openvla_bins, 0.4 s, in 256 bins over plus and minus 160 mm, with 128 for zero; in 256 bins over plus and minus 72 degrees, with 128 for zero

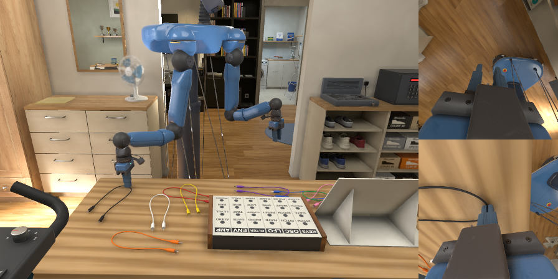R -385 213 1289, 3 94 35, 11 -35 93, 2. L 421 -5 1691, 13 91 40, -75 36 -56, 28. Base. Camera 1469, 1 -94 -35

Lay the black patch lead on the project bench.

128 128 128 128 128 128 65 128 128 128 128 128 128 75 128 128 128
